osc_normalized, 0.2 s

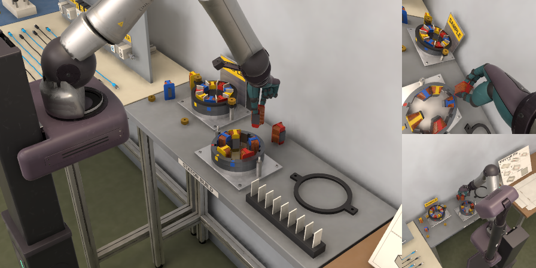R 561 -54 1015, 1 0 -100, 84 54 1, 20, tips 15 29 124, 24 64 125, 6 65 125, -10 42 56, -22 41 51. Base. Camera -268 -969 1806, 46 67 -58, 81 -58 -2

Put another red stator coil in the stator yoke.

[-0.067, 0.046, -0.014, 0.000, 0.010, -0.155, 0.88, 0.000, 0.000, 0.000, 0.000, 0.000, 0.000, 0.000, 0.000, 0.000, 0.000, 0.000, 0.000, 0.000, 0.000, 0.000, 0.000, 0.000, 0.000]
